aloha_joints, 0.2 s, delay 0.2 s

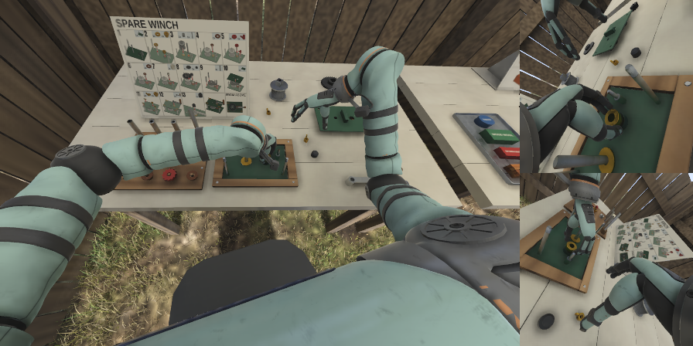R joints 32 35 14 109 116 -136 21, 469 -295 118, 0 0 -100, 58 82 0, 81, tips 13 -10 103, 18 89 104, 3 90 105. L joints 79 16 -74 94 65 -78 76, 434 -150 40, 0 0 -100, -71 71 0, 32, tips 13 -17 105, 20 -62 105, 5 -62 106. Torso joints 241. Base. Camera 129 -23 499, 47 -17 -87, -28 -96 4
[1.385, 0.275, -1.286, 1.647, 1.131, -1.364, 1.326, 0.39, 0.013, -0.017, 0.105, 0.020, -0.062, 0.105, 0.005, -0.062, 0.106, 0.563, 0.618, 0.246, 1.910, 2.032, -2.366, 0.370, 1.00, 0.013, -0.010, 0.103, 0.018, 0.089, 0.104, 0.003, 0.090, 0.105, 0.241, 0.000, 0.000, 0.000]

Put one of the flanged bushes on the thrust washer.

[1.405, 0.282, -1.272, 1.661, 1.161, -1.387, 1.334, 0.39, 0.013, -0.017, 0.105, 0.020, -0.062, 0.105, 0.005, -0.062, 0.106, 0.563, 0.618, 0.246, 1.909, 2.032, -2.366, 0.369, 1.00, 0.013, -0.010, 0.103, 0.018, 0.089, 0.104, 0.003, 0.090, 0.105, 0.241, 0.000, 0.000, 0.000]
